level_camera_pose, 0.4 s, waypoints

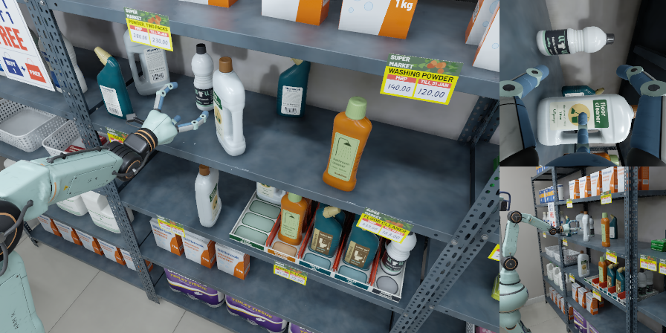R -181 568 837, 49 -1 87, 48 -83 -28, 112, tips 0 -64 146, 55 32 146, -55 32 147. Base. Camera 1071, 0 69 72, 100 0 0
R455642459549499587548417472112t500500500i500500500m500500500 B500500500

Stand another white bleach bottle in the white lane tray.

R450643468563500577565446446112
